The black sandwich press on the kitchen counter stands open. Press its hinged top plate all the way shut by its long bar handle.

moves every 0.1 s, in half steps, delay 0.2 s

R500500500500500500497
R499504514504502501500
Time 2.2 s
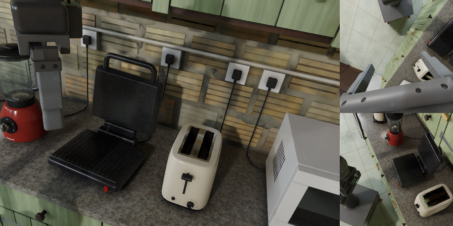C530 R465541327499600500453500588110e379525300

R498512536508506500491
R500522569514510501500
R500530596520516500491
R499534612524518501500
R498534616526518501494
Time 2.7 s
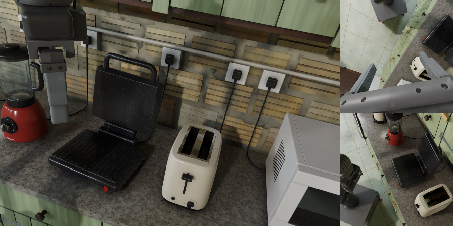C530 R465544336499600507457493590097e379525300

R500534616526518501500
R500534618528520502494
R498532618529520500500
R500532616527518499494
R500530616526518501500
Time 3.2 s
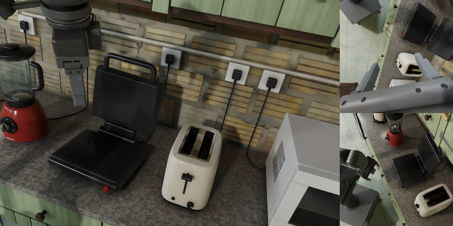C530 R465553366501596528473473592084e381525302

R502530619526518501494
R500528618527518499500
R500526618527518499495
R502526617526518501500
R502524617526518501497
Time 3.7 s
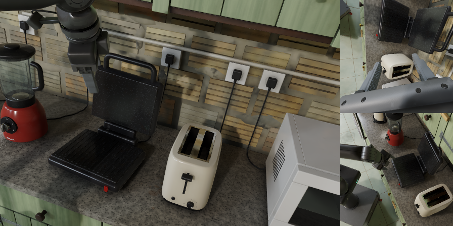C530 R464561396506588548487453587068e384525304

R502522617527518499500
R500520618527518499500
R502518619525518499500
R502516619524518501496
R502514617526518501500
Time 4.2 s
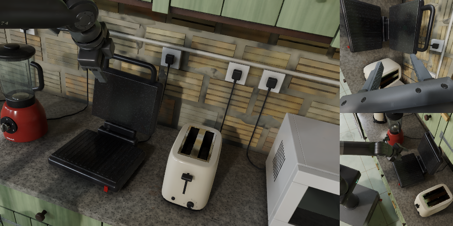C530 R465567426514576564501435576064e392525310

R502514617527518499500
R502514619525518499500
R502512619525518499496
R502512609524516501500
R501508592520512500500
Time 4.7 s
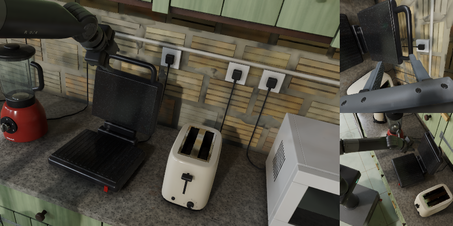C530 R465571456524562575513421560056e403527322

R502506570515510499500
R499504551511508498500
R500502531508504500500
hold
hold
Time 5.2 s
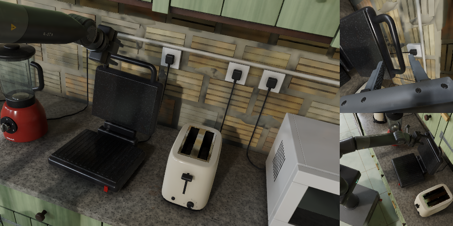C530 R465573475532551580519414547056e408531335

hold
R502500502500500500488
R509508514
R519518528
R527530545
R531536556
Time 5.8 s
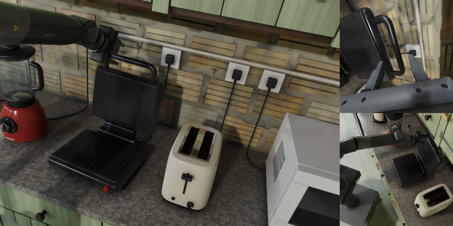C530 R466574477532550580519413546052e409532338

R532542564
R530540563
R523536554
R518526541
R511516527
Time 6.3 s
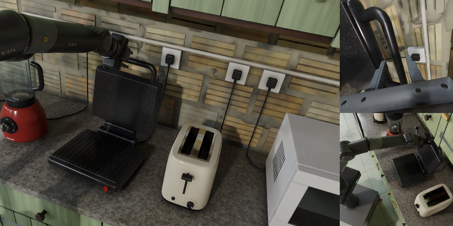C530 R473583491532550580519414547044e417540352

R506510518
R504504509
hold
hold
R498498500500500500472
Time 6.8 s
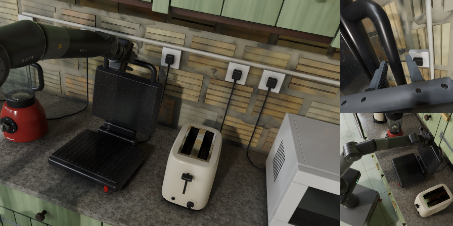C530 R476588498532550580519414547044e420545359

hold
hold
hold
hold
hold
hold
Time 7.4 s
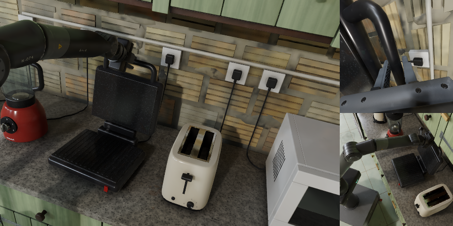C530 R476587498532550580519414547024e420545359

hold
R500502498500500500493
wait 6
R497498487
R489494473
R482492451
R475492435
R467494415
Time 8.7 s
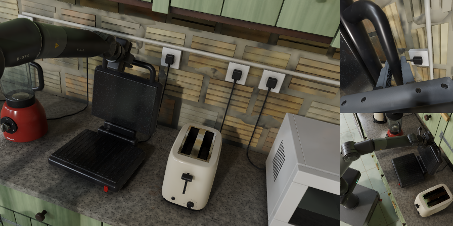C530 R475586495532550581519413546022e419543356

R461500404496500501500
R458510397491500502500
R460520398489500504504
R460530400487500503500
R462536400487500503500
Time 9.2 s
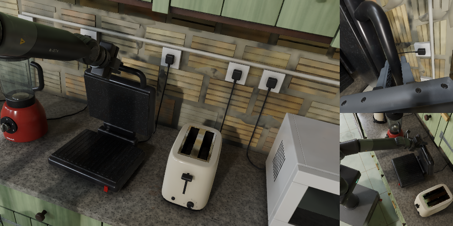C530 R466586472531552580519414548022e411532338

R463544404487500503500
R462550406487502503500
R466556409487502503500
R467562413487500503500
R469568416489500504500
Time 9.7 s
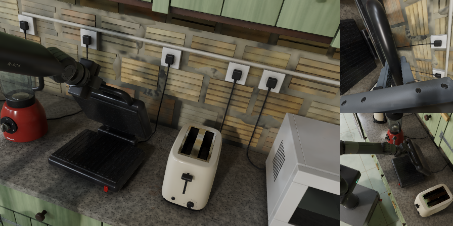C530 R456597447530560574523420555022e400526320

R470574420489500504500
R473578425489500504500
R476582432487500505500
R480582441487500505500
R484580448489500504500
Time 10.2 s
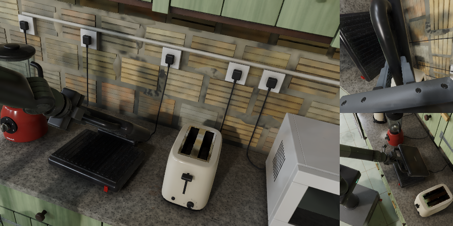C530 R447615427528567569525426562022e391525311

R486572458491500502500
R492558468493500503500
R495548476495500503500
R496544479495500503500
R496546481495500503500
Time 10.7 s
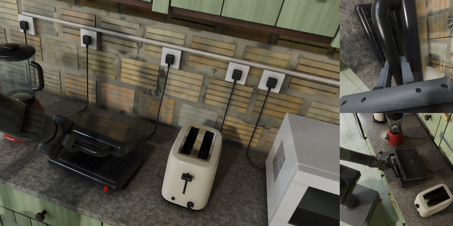C530 R443632417526573563527432568022e392525312

R494548480495500503500
R494556482497500504500
R494562482498500502500
R495560487498500500500
R495564487496502501500
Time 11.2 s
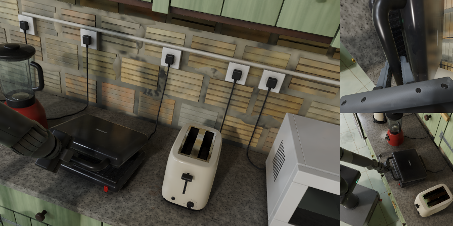C530 R442644413523577560528436571022e396526317

R494556489496502501500
R495536493496500501500
R497524495
R497514495498500502500
R496510497
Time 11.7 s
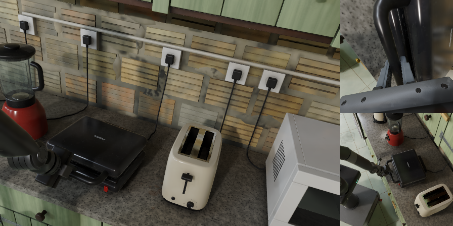C530 R441657411523578558529438573022e399528328

R497514495
R497518495
R497522495e496506528
R497524495
R497524495
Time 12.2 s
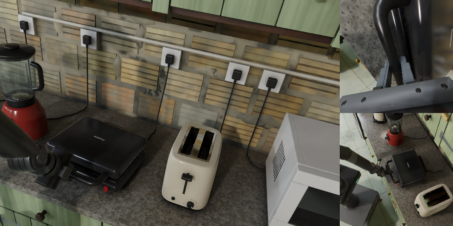C530 R442657411524577559529437572022e399528330

R497524493
hold
hold
R500500500500500500490
hold
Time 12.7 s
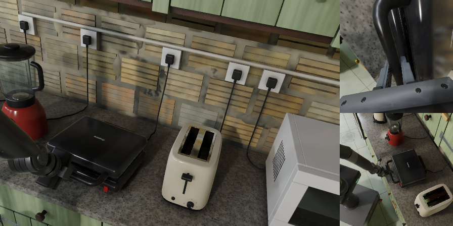C530 R442658412524577559528436572022e398528332

hold
hold
R500500500
hold
R500500500500500500504
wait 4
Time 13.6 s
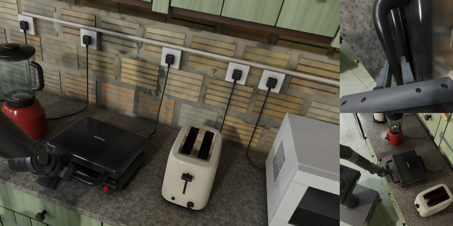C530 R442658412524577559528436572022e398528332

hold
hold
R500500500500500500520
hold
hold
hold
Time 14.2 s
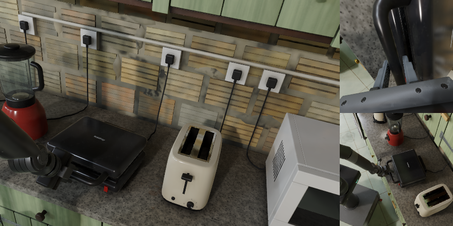C530 R442658412524577559528436572035e398528332

R497490493498500502500
R492474480495500503500
R489462473496500501508
R492464478
R493472486
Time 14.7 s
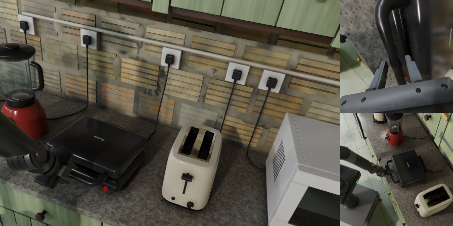C530 R441655409523579558529438573042e398527328

R496476489
R496476489
R498476489
R496474489500500500500
R498474489
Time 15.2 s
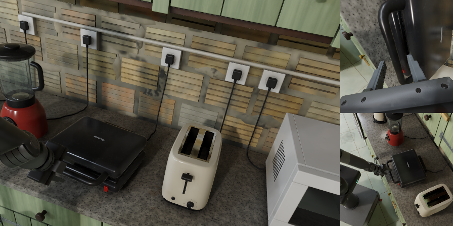C530 R439648406523579557529438573050e395525316

R498472491502500500516
R496470497
R498466498
R498464498
R499466496
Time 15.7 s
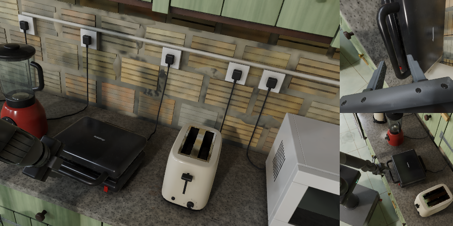C530 R438641403523578559529437572050e391525307

R497466495e470500477
R497468495500500500500e477502475
R499466496502500500506
R501456496
R499444496
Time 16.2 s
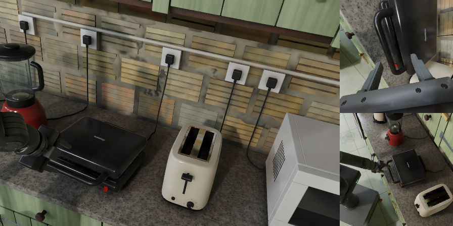C530 R437633402523579557529438573070e384525301

R498456498
R498478500
hold
R500500500
hold
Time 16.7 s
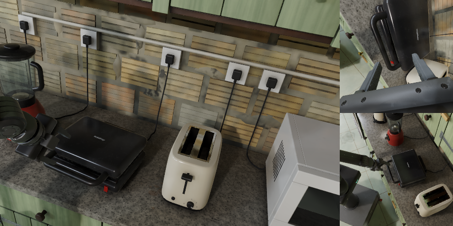C530 R437624401523579557530438573072e376526296

hold
hold
hold
hold
hold
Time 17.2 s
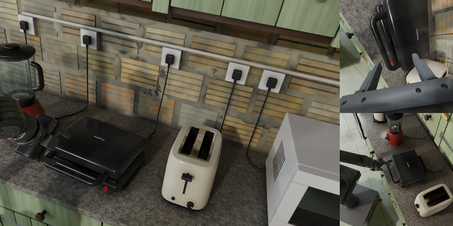C530 R437624401523579557529438573072e376526296

hold
hold
hold
hold
hold
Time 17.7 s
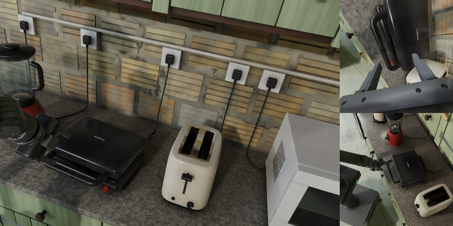C530 R437624401523579557529438573072e376526296

done
